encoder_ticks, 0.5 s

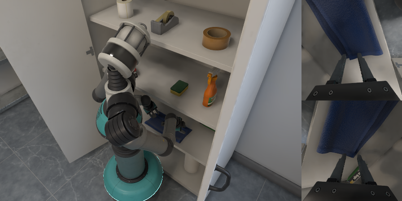R joints 32 -8 -86 60 7 -52 107, 352 197 49, 44 30 -85, 23 87 43, 36. L joints -40 18 8 114 1 -60 120, 181 350 46, 27 29 -92, -88 -32 -36, 36. Torso joints 48. Camera 94 -660 1170, 4 72 -70, 99 -10 -4
2415,1955,1066,2736,2122,1458,3270,36,1596,2258,2143,3342,2059,1360,3409,36,48

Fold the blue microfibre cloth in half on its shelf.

2432,1970,1071,2798,2136,1413,3258,36,1587,2243,2093,3392,1889,1318,3418,36,49
